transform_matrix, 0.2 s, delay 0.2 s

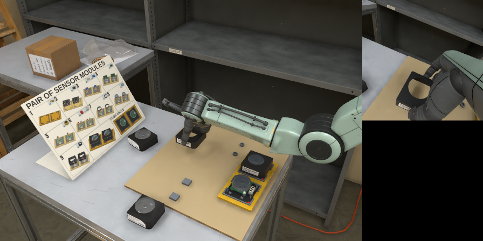R 736 -214 86, 30 -6 -95, -21 -98 0, 50, tips 19 10 149, 19 104 150, 8 54 76, -13 51 67. Base. Camera 416 696 829, 30 -76 -58, -94 -34 -3
matrix: 0.929 -0.209 0.305 0.736 -0.200 -0.978 -0.061 -0.214 0.311 -0.004 -0.950 0.086; gripper: 0.050; thumb: 0.019 0.010 0.149; index: 0.019 0.104 0.150; middle: 0.008 0.054 0.076; ring: -0.013 0.051 0.067
base: 0.000 0.000 0.000

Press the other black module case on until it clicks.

matrix: 0.930 -0.208 0.302 0.664 -0.199 -0.978 -0.062 -0.164 0.308 -0.003 -0.951 0.096; gripper: 0.035; thumb: 0.021 0.044 0.144; index: 0.023 0.070 0.146; ring: -0.013 0.051 0.068
